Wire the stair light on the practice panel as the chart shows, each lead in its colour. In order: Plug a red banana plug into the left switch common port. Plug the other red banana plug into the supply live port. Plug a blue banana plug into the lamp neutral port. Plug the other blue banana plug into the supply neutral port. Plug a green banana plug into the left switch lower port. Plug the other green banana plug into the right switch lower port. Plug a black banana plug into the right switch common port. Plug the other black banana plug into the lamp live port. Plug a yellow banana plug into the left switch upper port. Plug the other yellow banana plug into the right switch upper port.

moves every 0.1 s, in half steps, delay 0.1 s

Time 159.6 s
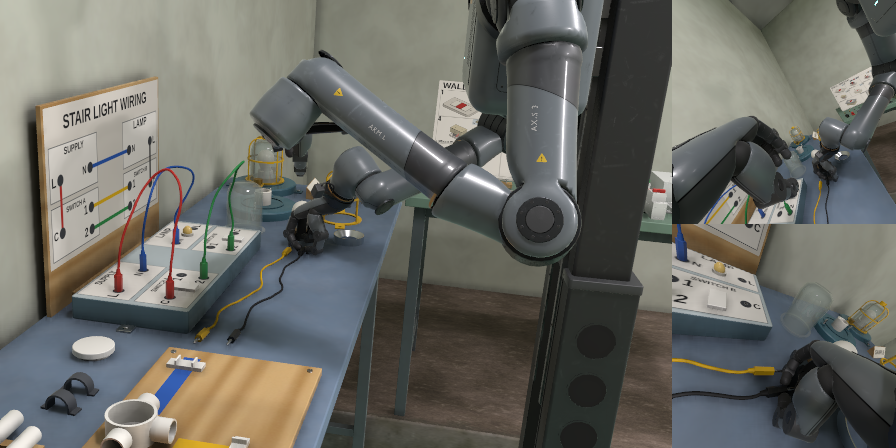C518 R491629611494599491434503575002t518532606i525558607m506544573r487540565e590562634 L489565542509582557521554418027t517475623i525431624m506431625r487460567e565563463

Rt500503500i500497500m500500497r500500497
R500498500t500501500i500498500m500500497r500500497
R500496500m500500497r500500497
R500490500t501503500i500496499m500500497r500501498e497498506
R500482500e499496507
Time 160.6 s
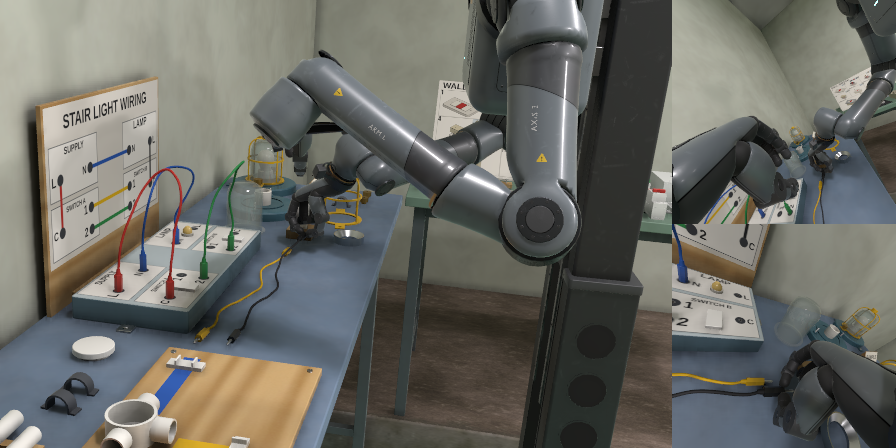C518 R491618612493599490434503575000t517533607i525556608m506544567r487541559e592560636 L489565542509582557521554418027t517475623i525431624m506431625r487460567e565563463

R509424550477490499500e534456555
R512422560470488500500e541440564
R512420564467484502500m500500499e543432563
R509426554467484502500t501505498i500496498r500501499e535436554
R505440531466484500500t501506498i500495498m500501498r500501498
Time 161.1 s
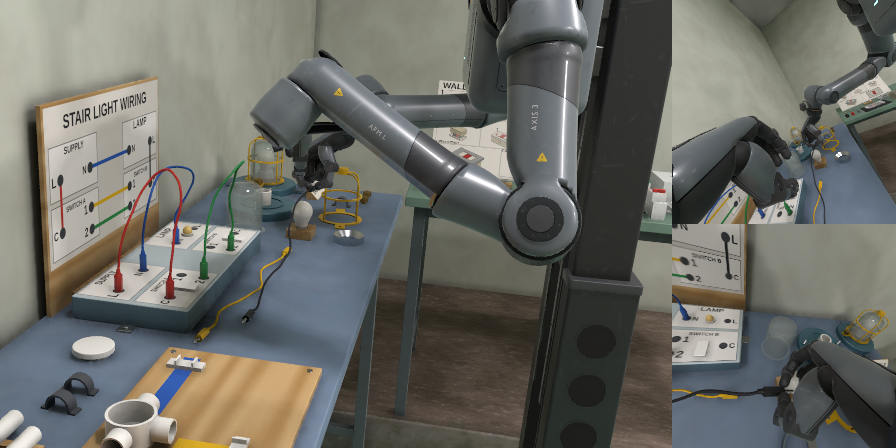C518 R494597625495594465425520564000t517533607i525556608m506544566r487542559e601547650 L489565542509582557521554418027t517475623i525431624m506431625r487460567e565562463

R502460499466484500500t501507497
R498484467467484502500t501504498i500497499
R494502446467484502500
R494508438464486501500t501504498m500500501r500500501 L501500502
R495510435466486500500t501505498 L502502517
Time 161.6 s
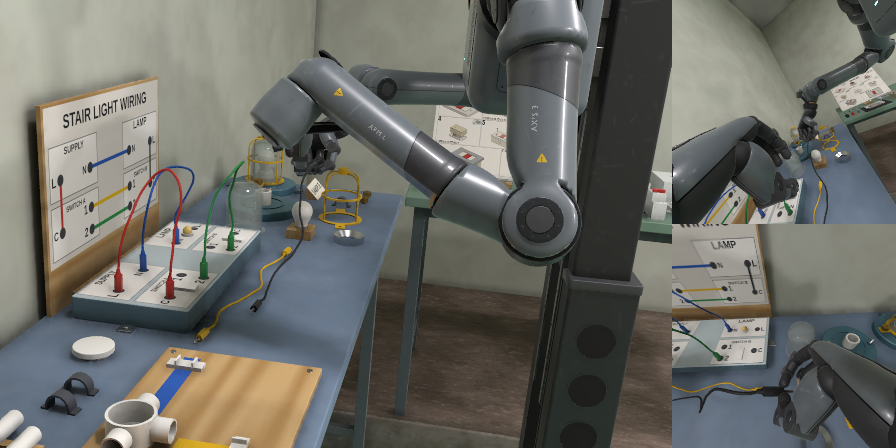C518 R494590619502578438417536543000t517534608i525556609m506545564r486542557e603540656 L489565542509582557521554418027t517475623i525431624m506431625r487460567e565563463

R492512434467484502500i500496498m500500499r500500499 L506504537
R492512434466484500500t501506497i500495497 L511508562
R492510434466484500500t501507497i499494497 L514510586
R493512436467486502500t502508496 L515512596e486516542
R494512438469486501500t502508496 L515510596e487516548
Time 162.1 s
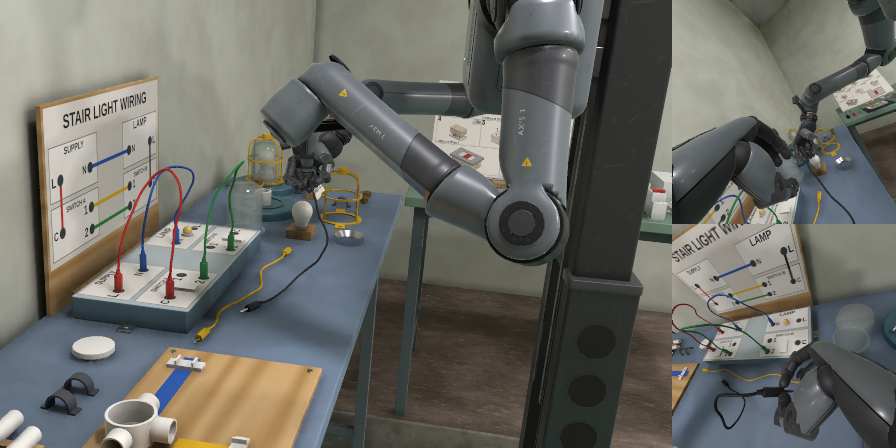C518 R492592599512555417412545517000t517534608i525555608m506545564r486542556e597545654 L491567558509582556520554418027t517475623i525431624m506431625r487460567e563564467

R495508448473488501500 L514508581e488512541
R497504465483492502500 L510506553e493508529
R499502480491496500500t502507497 L506504528
R500502491t502504498i500497499
Ri500498499r500500501
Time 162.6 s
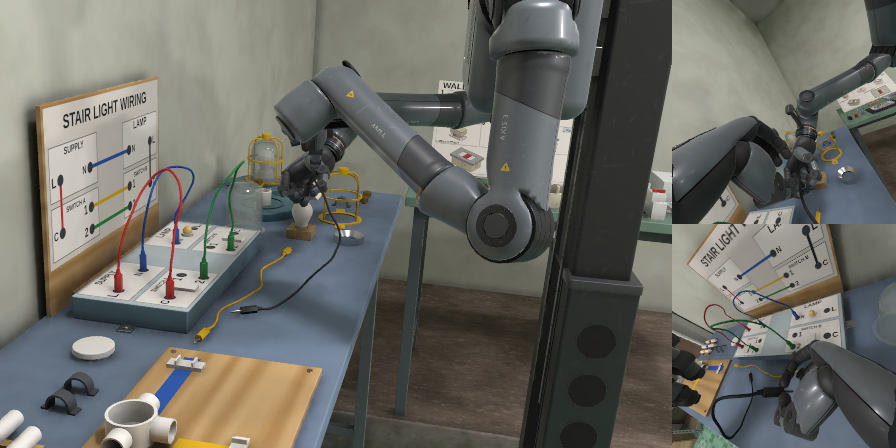C518 R491593589519540410411546502000t517534608i525555608m506545564r486542556e592550651 L494569574509582557520554418027t517475623i525431624m506431625r487460567e560567476

Rm500500501
Rt501504498r500500502
Rm500500502
L500500500
hold
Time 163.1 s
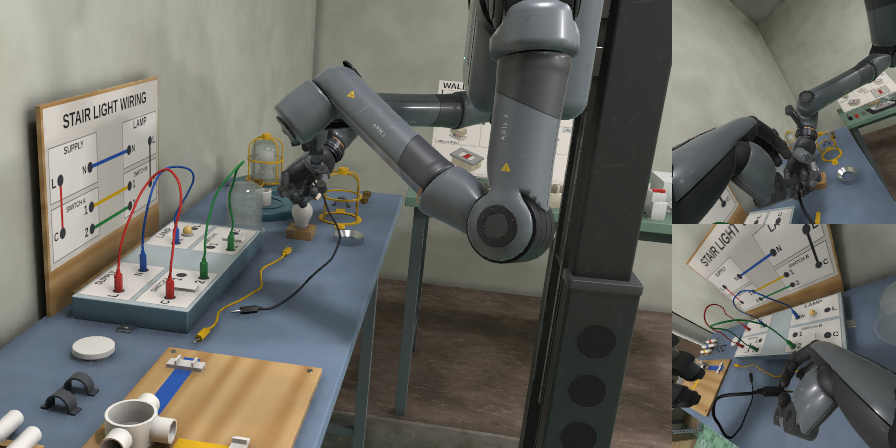C518 R491593589519540410411546502000t517534608i525556609m506545565r487542558e592550651 L494569573509582557521554418027t517475623i525431624m506431625r487460567e560567476

hold
L503510505501498502500
L505526513501494506500
L505546522504490512500
L507560530507488517500
L503558530505490513500t500500501
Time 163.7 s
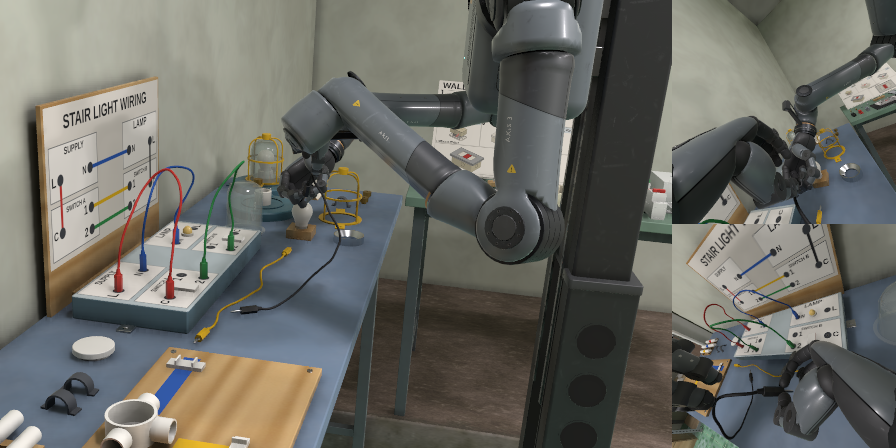C518 R491593589519540410411546502000t517534608i525556609m506545566r487542558e592550651 L494574576503581558521556420027t517475623i525431624m506431625r487460567e564568477

L494548526502494508500
L485536519
L487524514
L493512508
hold
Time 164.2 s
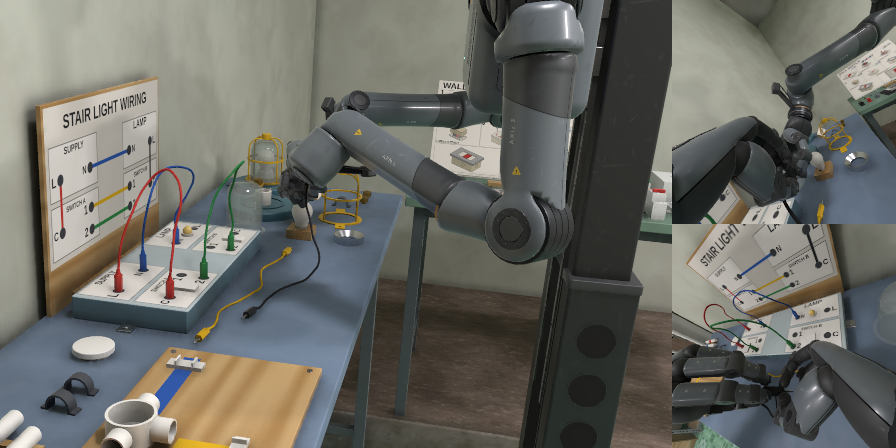C518 R491594589519540410411546502000t517534607i525556609m506545566r487542558e592550651 L493586583494580560521559422027t517475624i525431624m506431625r487460567e567568480

hold
hold
hold
R500500500
hold
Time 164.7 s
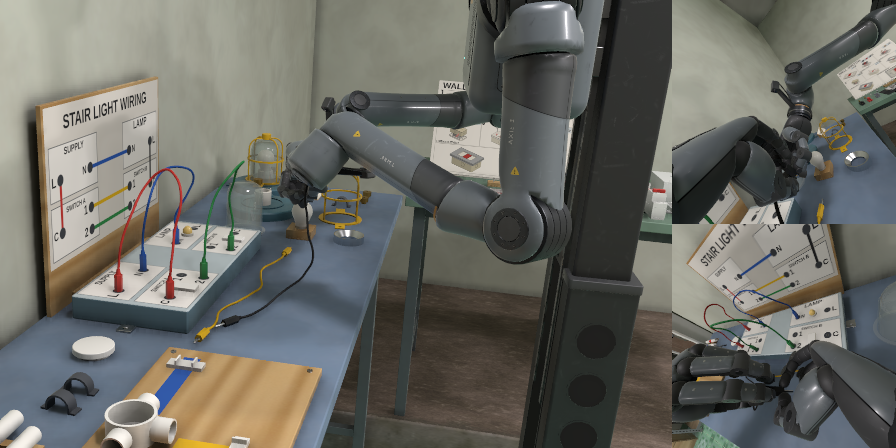C518 R491593589519540410411546502000t517534607i525556609m506545566r487542558e592550651 L493587583494580560521559422027t517475624i525431624m506431625r487460567e566568480

Lt500497500m500502500
L500498504491498500500t500494500i500503501m500505500
L499496507481496503500t500494500m500505500
L499496507484496504500t500494500i500505500m500505500e490500503
Lt500495500i499507500m500505500
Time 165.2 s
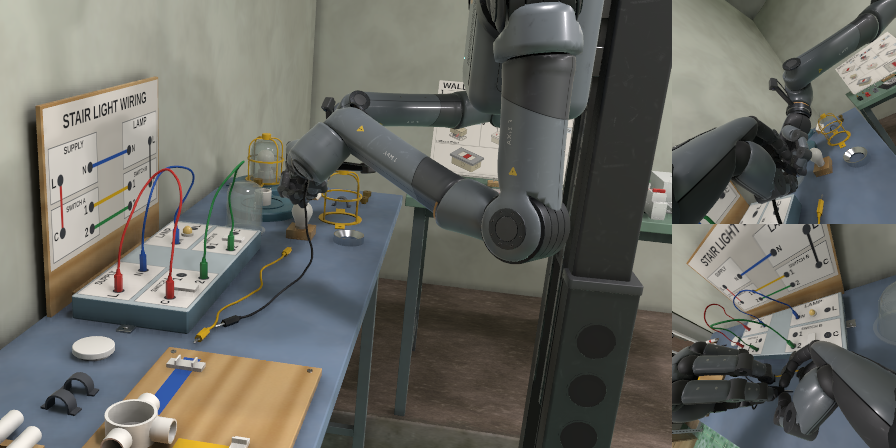C518 R491593589519540410411546502000t517534607i525556609m506545566r487542558e592550651 L492586583493584554522554419019t517470624i525433625m506436625r487460567e566569482

Lt500495500m500505500e492498489
Lt500494500i499506500m500505500
Lt500494500i499507500m500505500
Lt500494500i500502500m500506500
L500500500t500499499i500500499m500506499
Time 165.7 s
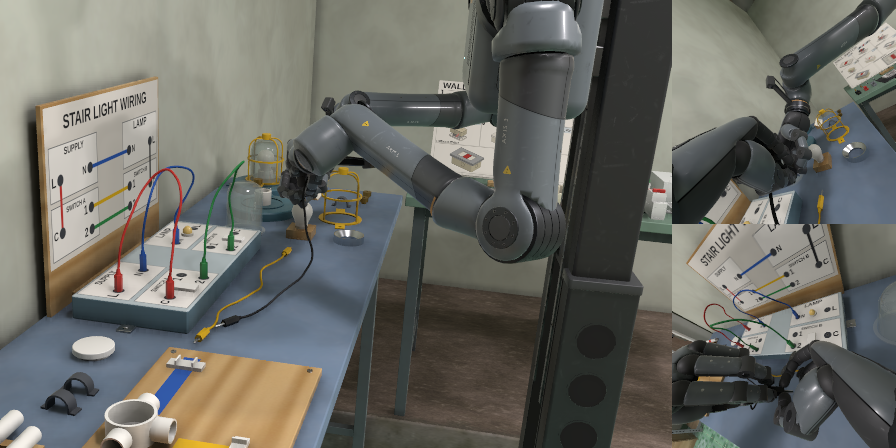C518 R491594589519540410411546502000t517534607i525556609m506545566r487542558e592550651 L492586584492585552522552418005t517463624i525441626m506442625r487460567e564568480

Lm500507499
Lm500508499
Lm500508499
Lt500491498i500504499m500504497r500500499
Rt501503499 Lt501483495i499507498m500507495r500500497
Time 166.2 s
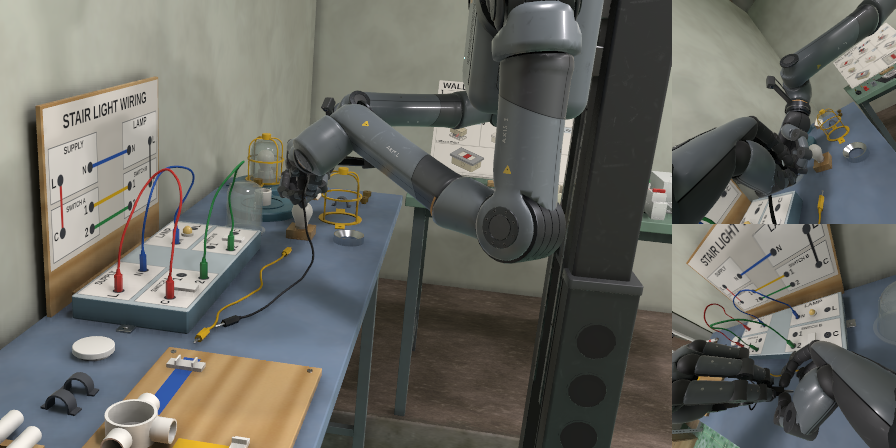C518 R491594589519540410411546502000t517534607i525556609m506545566r487542558e592550651 L492586584491585552522552418004t517465624i525441625m506448627r487460567e564568480

Rt501501500i500499500 Lt502478492i499510497m500509494
Rt500499500i500501500 Lt501484495i499507498m500508496r500500497
Lt501486495r500500497
Rt500498500i500502500 Lt501486495r500500497
Rt500497500i500503500 Lr500500497
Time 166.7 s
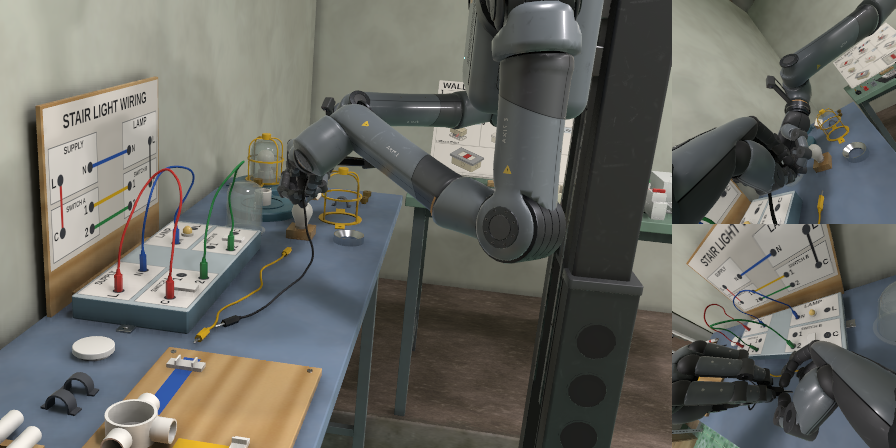C518 R491593589519540410411546502001t517533608i525557609m506545566r487542558e592550651 L492586584492585552522552418000t517462624i524442625m506447626r487460562e564568480

Rt500495500i501507500m500500501r500500501
Rt500495500i501507500m500499505r500499504 Lr500499497
Rm500500506r500499505
Rm500500505r500499505
Ri500501500m500500504r500499504 Lr500499499
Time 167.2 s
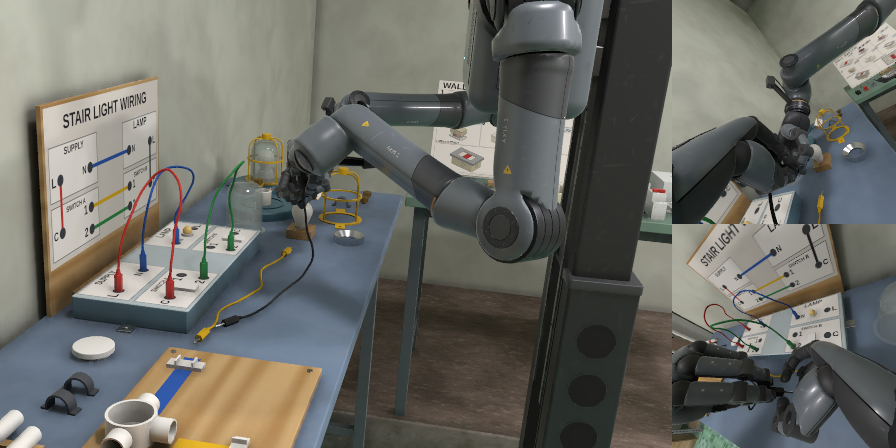C518 R491593589519540410411546502010t517527608i526564609m506544570r487542562e592550651 L492586584492585552522552418000t517462624i524442625m506447626r487459558e564568480

R501502502r500499503
R500502504
R500506513m500500501
R501510522
R505508536 L495500503497500499500
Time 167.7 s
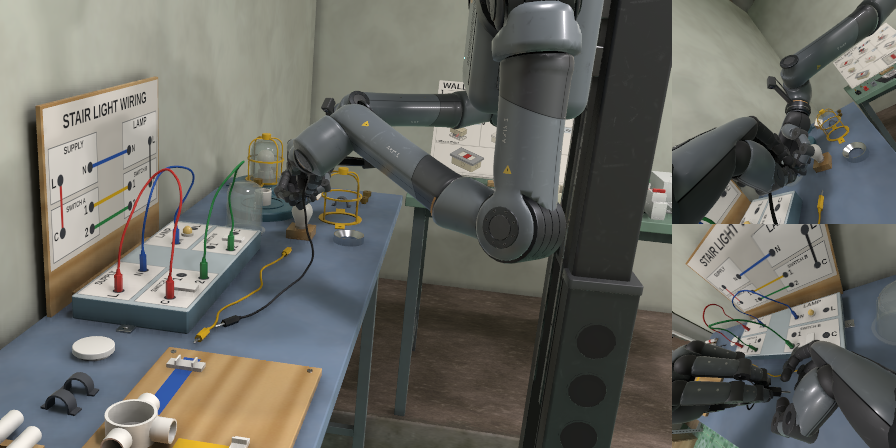C518 R491594590519540410411546502011t517527608i526565609m506544574r487540566e592550651 L492586584492585552522552418000t517462624i524442625m506447626r487458557e564568480

R510502549 L486500508495498498500
R519494569 L467504520486496496500e452502517
R526486583 L448508530477496494500e412498518
R529482589 L430506540470494495500e380488521
R527482585 L420508545468492495500t501485494i499508497r500499499e362474526
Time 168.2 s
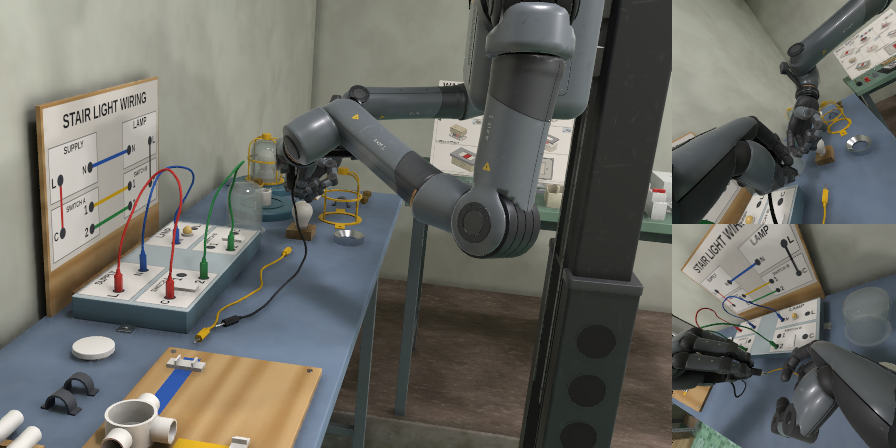C518 R495593606519540410411546502011t517527608i526565609m506544575r487540566e597545655 L486587587493590543525543413000t517462624i524442625m506447626r487458557e553568484

R521486564 L415508545468492495500e363460537
R515490540 L415508545468492495500t501483494m500509495e369446547
R508494519 L425512542469492494500t502481493i499509496m500510494e383436549
R503498505 L434520538472494495500m500511494e403432547
L453534523481496499500t502480493e437448534
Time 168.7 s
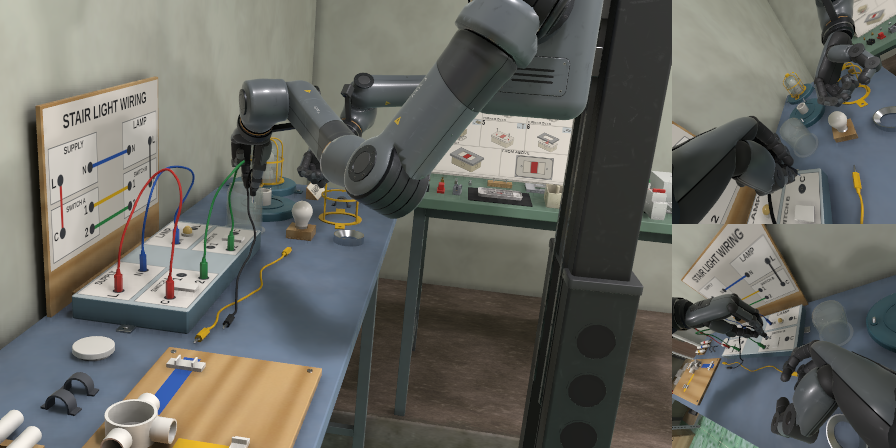C518 R500590621519540410411546502011t517527608i526565609m506544575r487540566e601540657 L464591599497599513532513406000t517461624i524443625m506447625r486457556e518556494

L475544513491496500500e473476521
L491550505497498499500
L500544500t501483493i499509497m500509495
L502530499t501486495i499507498m500508496
L500516500
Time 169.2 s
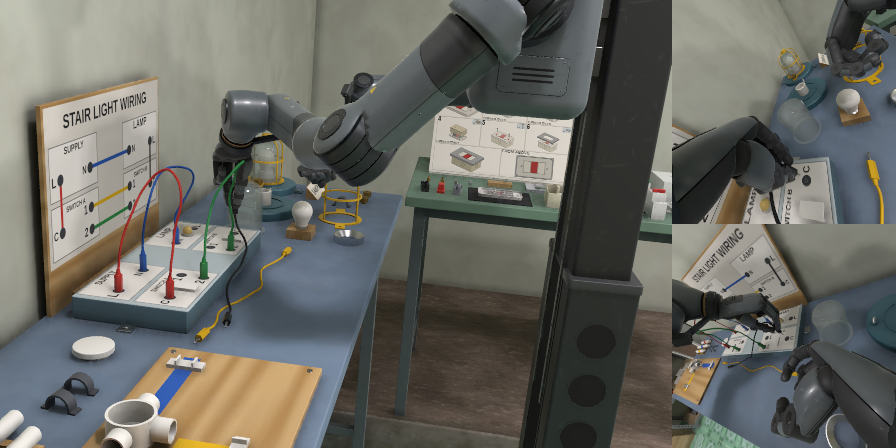C518 R500590621519540410411546502011t517527608i526565609m506544575r487540566e601540657 L457602602498600503535504406000t518461624i524442624m506447625r486457556e510550501

L500508500
hold
hold
hold
hold
L500504500497500504500
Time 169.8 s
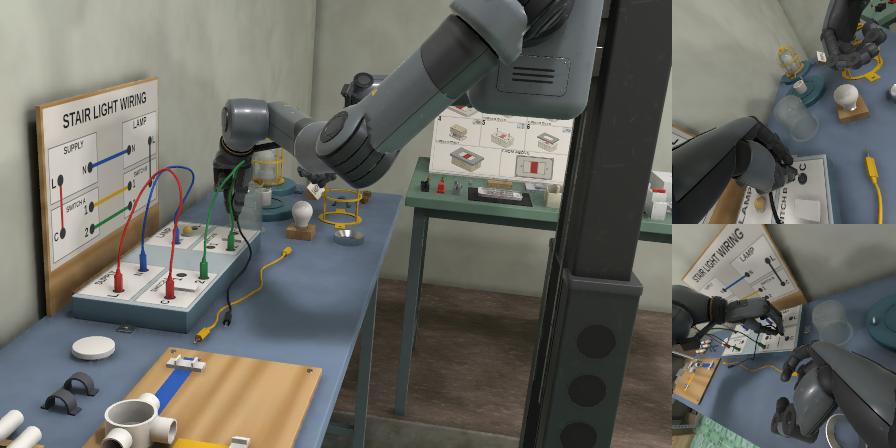C518 R500590621519540410411546502011t517527608i526565609m506544575r487540566e601540657 L457604602498600504535504406000t518461624i525442625m506447625r486457556e510550501

L500510500494500506500
L502516499494500506500
L502518499
L503516501
L500512500
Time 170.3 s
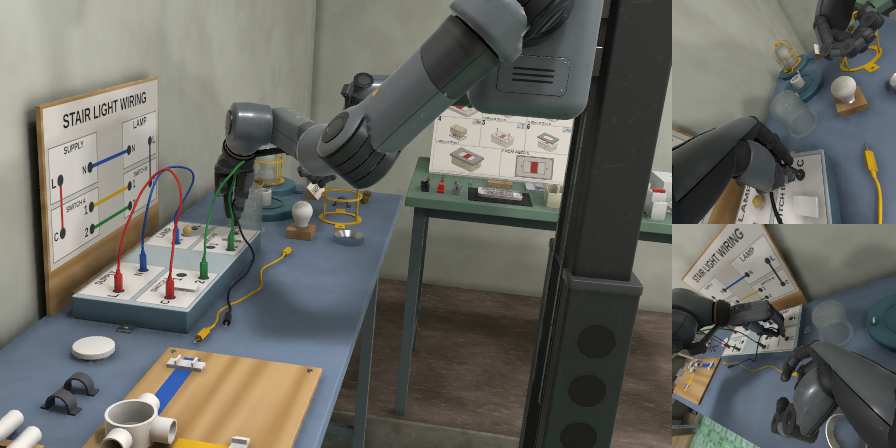C518 R500590621519540410411546502011t517527608i526565609m506544575r487540566e601540657 L457607602495600500535502406000t518461624i525442625m506447625r486457556e511551502

hold
hold
L500504500t501484494i499509497m500509495
Lt501482493i499510497m500510495
Lt502478491i499512496m500512494
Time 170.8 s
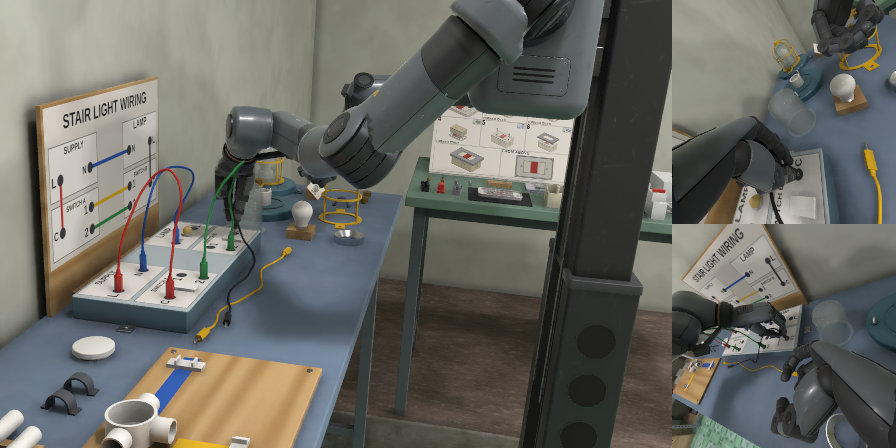C518 R500590621519540410411546502011t517527608i526565609m506544575r487540566e601540657 L457609602494600500534502406000t518461624i524442625m506447625r486457556e511551503

R500500500 L499506498t503471486i499516494m500516491
L499508498t503469485i499516493
L501510497
L501514497497500499500
L501516497
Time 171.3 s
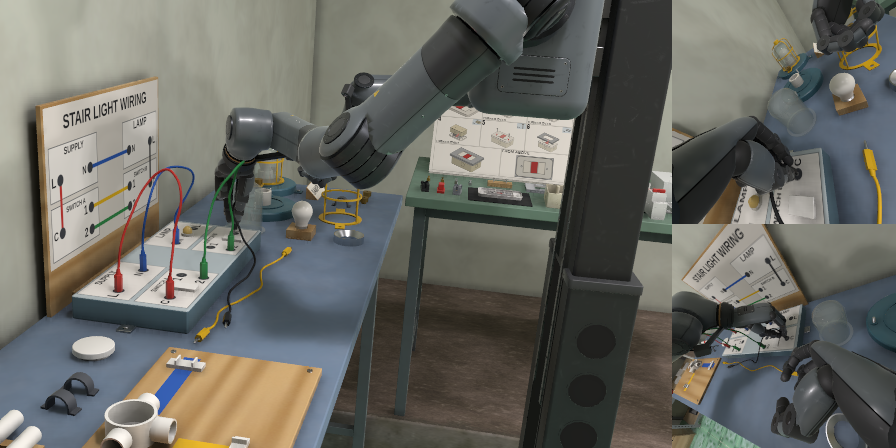C518 R500590621519540410411546502011t517527608i526565609m506544575r487540566e601540657 L457609602495600500534502406000t518460623i524442625m506448625r486457556e511551503

L502518495499500498500
L502522492498500496500
L502528490
L502532490496500497500
L504530491
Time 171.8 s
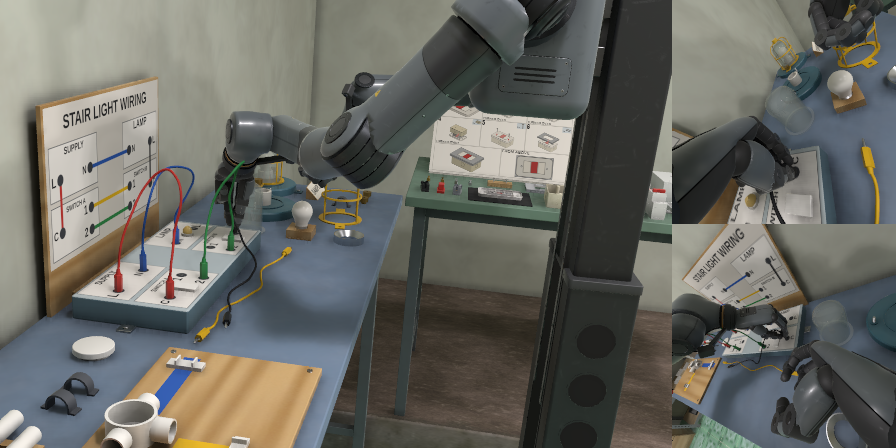C518 R501590621519540410411546502011t517527608i526565609m506544575r487540566e601540657 L457611602495600500534502406000t518459623i524442625m506448625r486457556e512551504

L504528491
L504528491495498496500
hold
hold
L502518495496500497500t503472486
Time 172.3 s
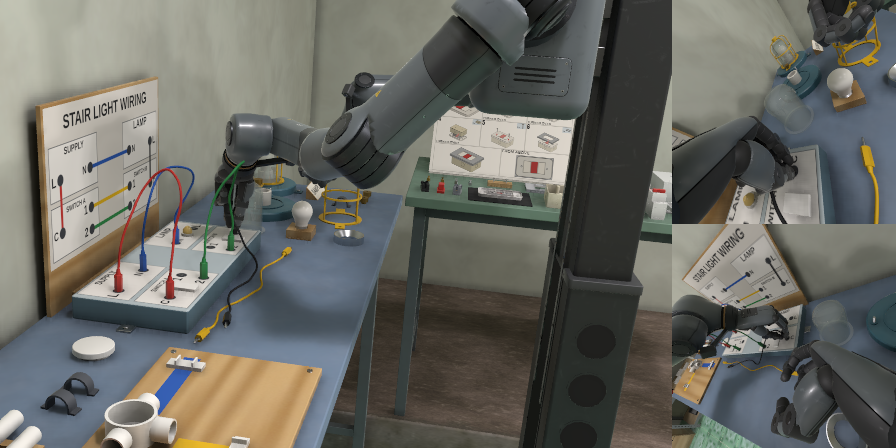C518 R501590621519540410411546502011t517527608i526565609m506544575r487540566e601540657 L457612602495600500535502406000t518459623i524442625m506448625r486457556e512551504

L501508497499500498500t502481491i499510496m500508494r500501502
L500504500500500500500t500501498i500499499m500494498r500503506
L498498501t499514500i501491500m500485500r500501506
L500494500t499517501i501490500m500484501r500502507
L500488500t499515501i501491500m500486501r500501505
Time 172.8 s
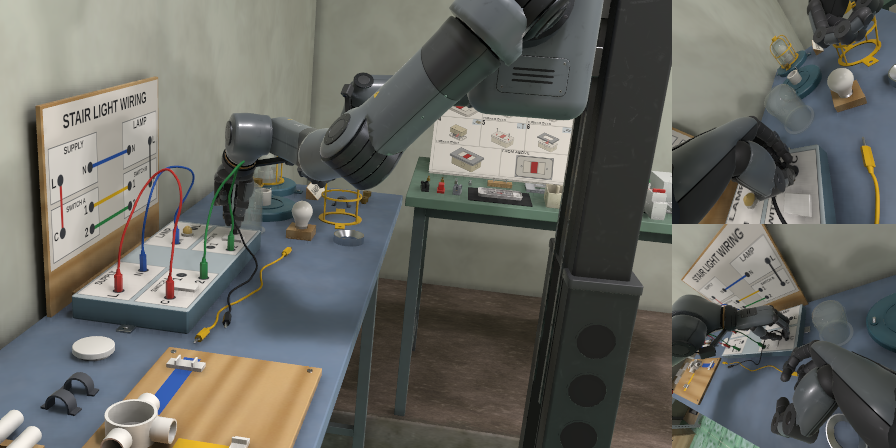C518 R500590621519540410411546502011t517527608i526565609m506544575r487540566e601540657 L457611602495600500535501406013t518466623i525436624m506438624r487459562e512551504

L500470500t499506500i500497500m500496500
L500448500t500501500
L505428502m500502500
L511416503e467472477
L514404504e463466477
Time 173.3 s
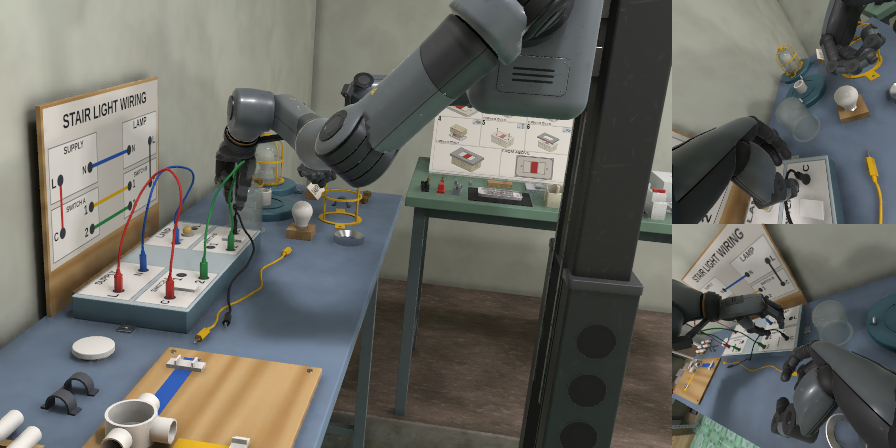C518 R500590621519540410411546502011t517527608i526565609m506544575r487540566e601540657 L458598602495600500535502406028t517476623i526431624m506431625r487460566e510550502

L516398505e471472488
L517394507
L517398507
L514418506
L511440503500502500500
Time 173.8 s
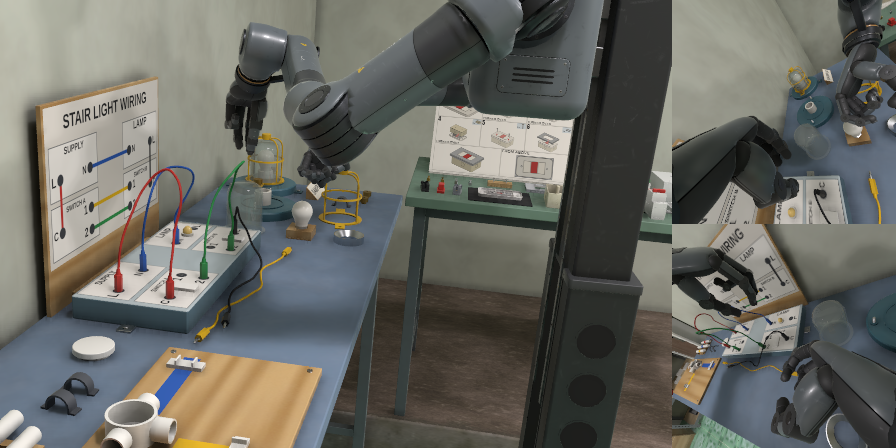C518 R500590621519540410411546502011t517527608i526565609m506544575r487540566e601540657 L462571604495600500535502406028t517475623i526431624m506431625r487460566e502542499

L505468502
hold
hold
hold
Lt500504501i501495502m500504498
Lt499515502i501483503m500516487
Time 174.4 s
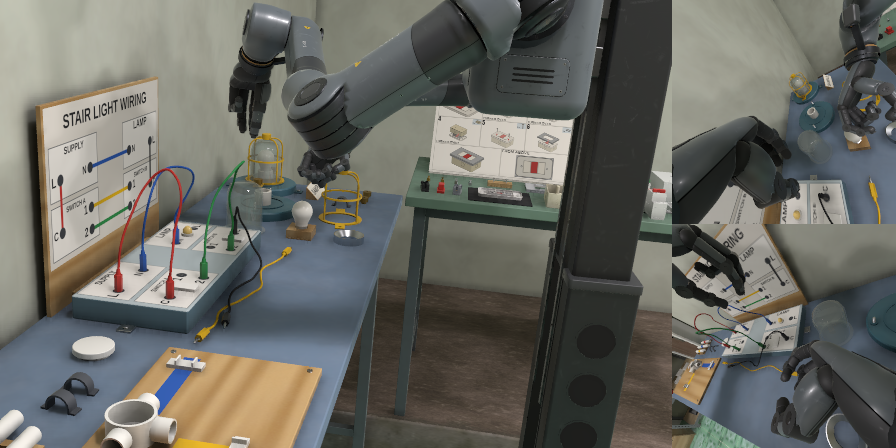C518 R500590621519540410411546502011t517527608i526565609m506544575r487540566e601540657 L463565604495600500534502406028t517476623i526431625m506431624r487460566e500540500

Lt500527501i503474501m500523470
Lt500531498i503472497m500518460
Lt501522496i502481496m500508468
Lt500512497m500502485
Lm500501494
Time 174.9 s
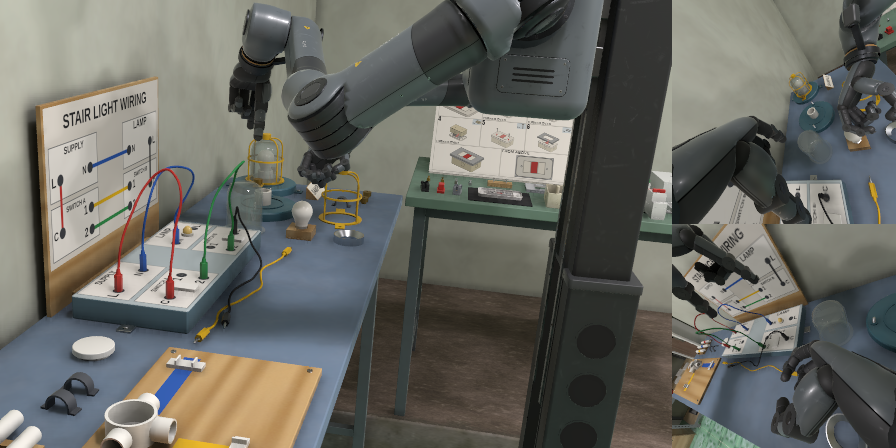C518 R500590621519540410411546502011t517527608i526565609m506544575r487540566e601540657 L463565604495600500534502406067t517510623i529396624m506456579r487460566e500540500

Li500499500m500500497
hold
hold
Rt500497504i500504506m500500505
Rt500487512i501517514m500505522
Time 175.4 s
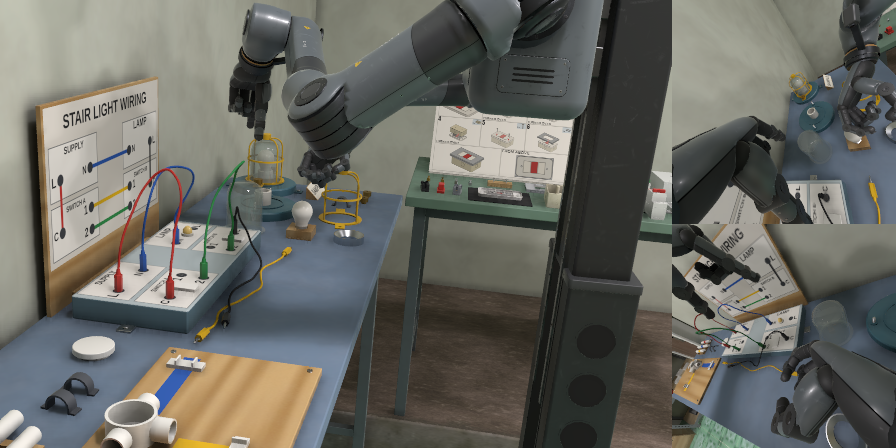C518 R500590621519540410411546502012t517527608i526566609m506544575r487540566e601540657 L463566604495600500534502406071t517513622i529394624m506457575r487460566e500540500

Rt500476515i503531514m500529542
Rt501470510i503530507m500552541
Rt500474502i502521500m500554524
Rm500532505
Rm500515500
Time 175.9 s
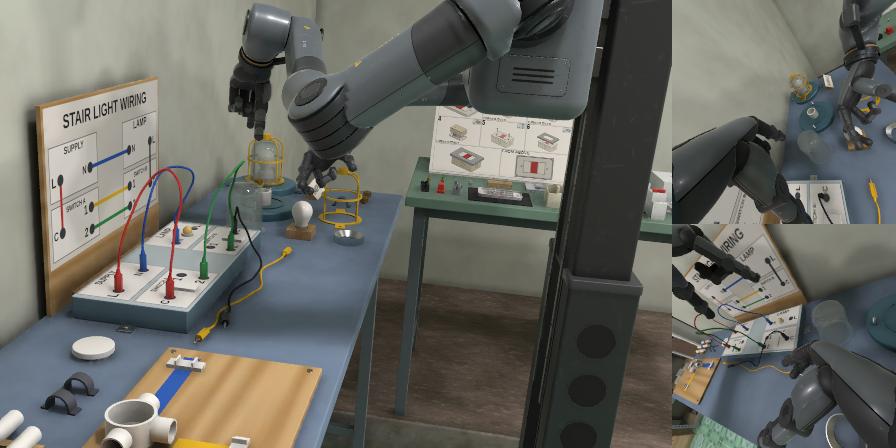C518 R500590621519540410411546502093t517492623i529605624m506598625r487540566e601540657 L463566604495600500534502406071t517513622i529394624m506457575r487460566e500540500

Ri500501500
Rt500499500
hold
Rt500510502i500497501m500497500 L501500497500498500500t500497501i500503501
Rt500511502i499492501m500491500 L504500486500494500500t500491502i499509501
Rt500510501i499489501m500488500 L509500470499488498500t500489502i499511501
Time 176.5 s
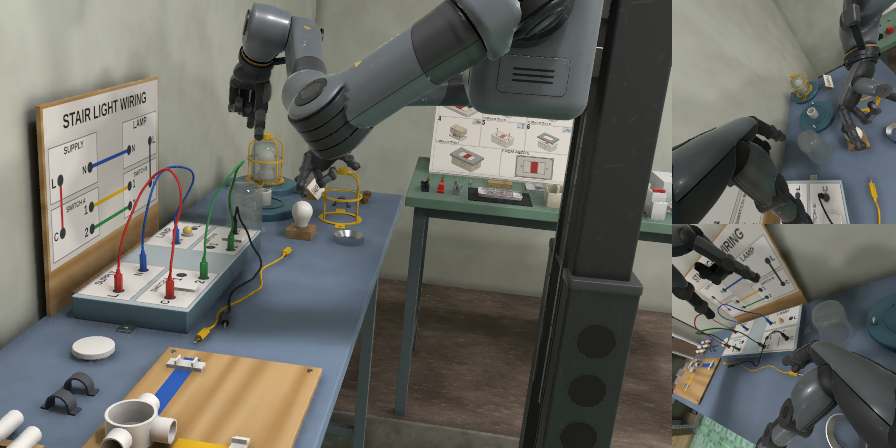C518 R500590621519540410411546502096t516490623i529604624m506606625r487540566e601540657 L463565604495600500535502406070t517513622i529395624m506457575r487460566e501540499

Rt500510500i499491499m500489500 L516502446499476498500i499505500
R501500497501500502500t500510500m500488500 L522502427501468497500t500499500
R500496496500498504500t500511500i499494499m500488500 L525504416500464496500t500491501i499509501m500500498r500499499
R499492489502494508500t500512500i499490500m500488500 L528504412498464496500t500499500i500502500m500500499r500500501
R497488481505490518500t500511500i499488500m500488500 L528504412498462496500t500495501i500506501r500499500
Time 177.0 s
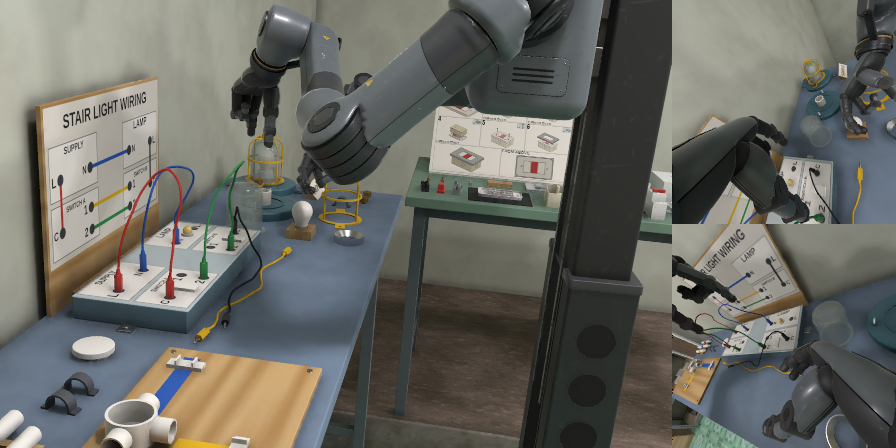C518 R500590621519540410411545501064t517508624i527589625m506587625r487540566e601540657 L468566589497600499555501417053t517501624i528407625m506456575r487460566e507547488

R497484474506486524500t500509500i499489500m500488500 L528504412497462495500t500503499i500497499m500500501r500500501
R497480470506482528500t500509500i499488500m500493500 L524508410497462495500
R496478468507482530500t500507500i500495500m500494500 L520512410497462495500
R495476466508482532500t500503500i499494500m500496500 L513524409497462495500i500498500
R495476466508482532500i500498500m500498500 L506536409498462496500
